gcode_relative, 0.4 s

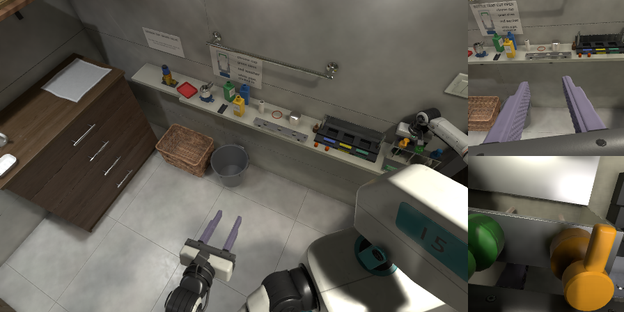R 490 -549 20, 4 -3 -100, 68 73 0, 36. L 270 321 389, 73 -54 -42, -57 -82 4, 48. Base. Camera 23 328 1111, 52 -9 -85, -27 -96 -6

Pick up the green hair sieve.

T1 G91 G1 X2.6 Y-1.8 Z10.2 A-1.5 B-1.0 C0.0 S30.3
